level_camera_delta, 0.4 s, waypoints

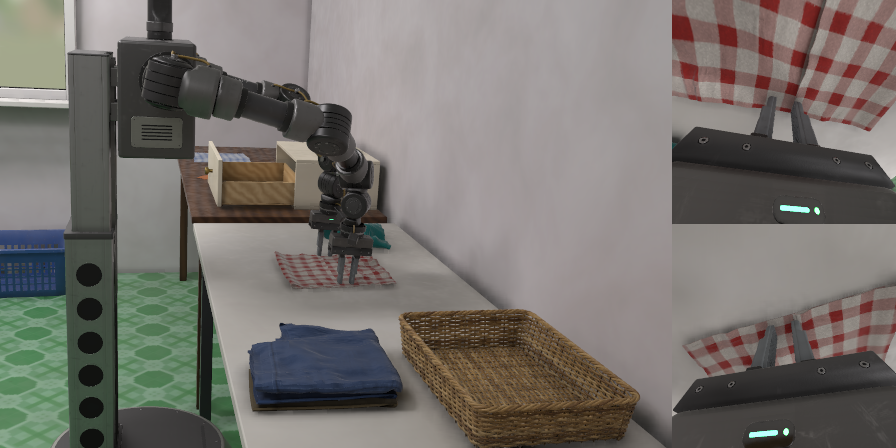R 66 647 1974, -7 100 -2, -97 -7 -22, 22. L 6 646 2221, -7 100 -1, -97 -7 -22, 22. Base. Camera 666, 1 24 97, 100 -6 0

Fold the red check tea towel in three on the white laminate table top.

R520496504502500493504 L520497504501500492504
